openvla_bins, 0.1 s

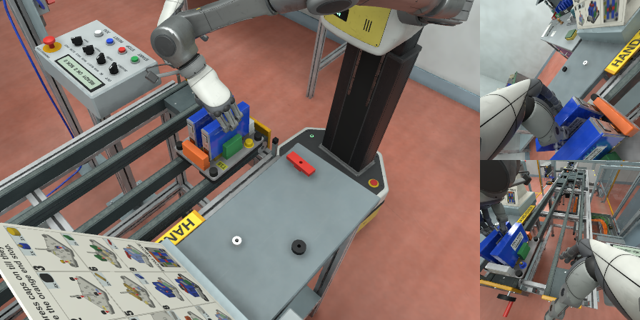R -145 -315 1082, 49 68 54, -74 66 -15, 104, tips 9 -10 133, 25 112 135, 7 113 135, -11 113 131. L -47 -93 940, 20 46 87, -66 -59 47, 27, tips 15 -27 134, 21 -70 135, 7 -69 135, -12 -68 131. Base. Camera 815, 0 -63 -78

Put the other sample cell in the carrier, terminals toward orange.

128 128 128 128 128 128 255 128 128 128 128 128 128 128 128 128 128 128 128 129 121 119 128 128 128 89 129 127 128 128 129 128 128 128 128 128 128 128 128 128 128
